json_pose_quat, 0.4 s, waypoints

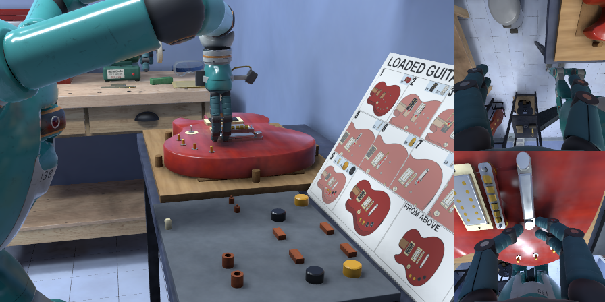R 493 13 925, 1 -1 -100, 5 -100 2, 18, tips 0 -18 146, 12 17 147, -12 17 147. L 341 417 1026, 1 0 -100, 0 -100 0, 126, tips 0 75 145, 12 -74 147, -12 -74 147. Base. Camera 366 -1059 1209, 13 95 -29, 99 -13 0
{"right": {"position": [0.493, 0.013, 0.925], "rotation": [0.007, 1.000, 0.025, 0.003], "gripper": 0.018, "thumb": [0.000, -0.018, 0.146], "index": [0.012, 0.017, 0.147], "middle": [-0.012, 0.017, 0.147]}, "left": {"position": [0.341, 0.417, 1.026], "rotation": [0.001, -1.000, 0.000, -0.003], "gripper": 0.126, "thumb": [0.000, 0.075, 0.145], "index": [0.012, -0.074, 0.147], "middle": [-0.012, -0.074, 0.147]}, "base": [0.000, 0.000, 0.000]}

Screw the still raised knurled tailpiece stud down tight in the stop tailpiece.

{"right": {"rotation": [0.007, 1.000, 0.021, 0.003], "gripper": 0.000, "thumb": [0.000, 0.002, 0.140], "index": [0.012, -0.003, 0.139], "middle": [-0.012, 0.018, 0.147]}, "left": {"rotation": [0.000, -1.000, 0.000, 0.000]}}
